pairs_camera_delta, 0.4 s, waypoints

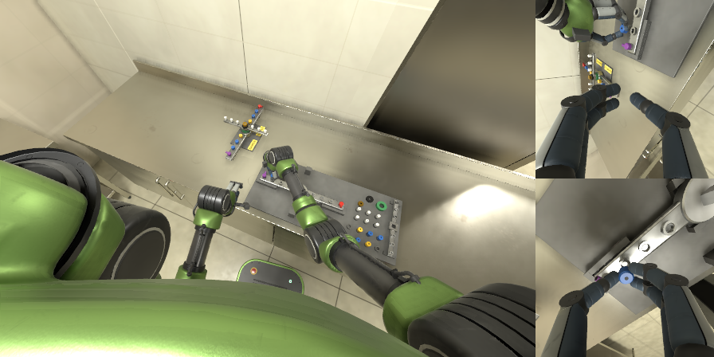R 23 -19 971, 4 52 85, 52 71 -46, 12, tips 0 -15 145, 12 14 146, -12 14 146. L -125 48 803, 19 -35 92, -16 91 38, 13, tips 0 16 145, 12 -14 146, -12 -14 146. Base. Camera 941, 0 -47 -88

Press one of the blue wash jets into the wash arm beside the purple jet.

R: position x=+0 y=+1 z=+2 rotation rx=-0.3 ry=-0.1 rz=-0.2 grip=-12 thumb thumb_x=+0 thumb_y=+7 thumb_z=-2 index index_x=+0 index_y=-5 index_z=-2 middle middle_x=+0 middle_y=-5 middle_z=-2 | L: position x=+0 y=+0 z=+0 rotation rx=+0.0 ry=+0.0 rz=+0.0 grip=+1 thumb thumb_x=+0 thumb_y=+0 thumb_z=+0 index index_x=+0 index_y=+0 index_z=+0 middle middle_x=+0 middle_y=+0 middle_z=+0 | base forward=+0 left=+0 turn_left=+0.0
